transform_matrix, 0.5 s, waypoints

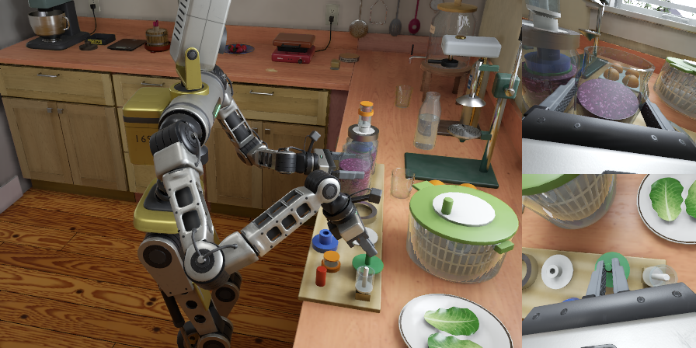R 507 -305 1000, 57 9 -82, 16 -99 0, 12. L 504 76 1008, 99 14 -9, 14 -99 0, 100. Base. Camera 334 -1221 1703, -7 87 -49, 100 9 0
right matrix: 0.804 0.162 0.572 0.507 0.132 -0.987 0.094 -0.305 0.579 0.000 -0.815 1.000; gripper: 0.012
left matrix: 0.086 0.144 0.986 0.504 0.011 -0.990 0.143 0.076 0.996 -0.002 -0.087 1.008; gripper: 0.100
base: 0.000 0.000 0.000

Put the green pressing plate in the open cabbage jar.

right matrix: 0.659 0.588 0.470 0.493 0.477 -0.809 0.343 -0.142 0.582 -0.002 -0.813 1.095; gripper: 0.000
left matrix: 0.086 0.143 0.986 0.504 0.011 -0.990 0.142 0.076 0.996 -0.002 -0.087 1.007; gripper: 0.090
